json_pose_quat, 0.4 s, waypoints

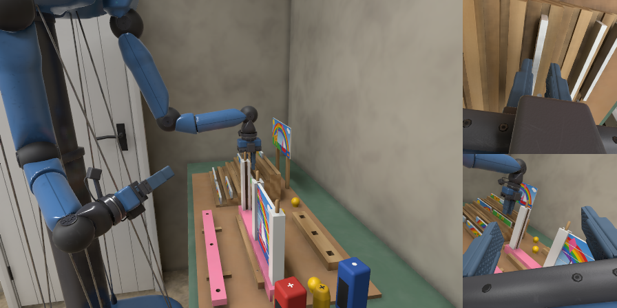R 384 -153 310, 31 93 19, 79 -36 49, 94. L 472 403 156, 0 0 -100, -89 -45 0, 20. Base. Camera 785 -751 581, -31 91 -29, 95 31 -3
{"right": {"position": [0.384, -0.153, 0.310], "rotation": [0.275, -0.401, -0.492, -0.722], "gripper": 0.094}, "left": {"position": [0.472, 0.403, 0.156], "rotation": [0.000, -0.851, 0.525, -0.001], "gripper": 0.020}, "base": [0.000, 0.000, 0.000]}

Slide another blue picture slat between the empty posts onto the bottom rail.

{"left": {"position": [0.468, 0.407, 0.151], "rotation": [0.002, -0.851, 0.524, 0.000]}}
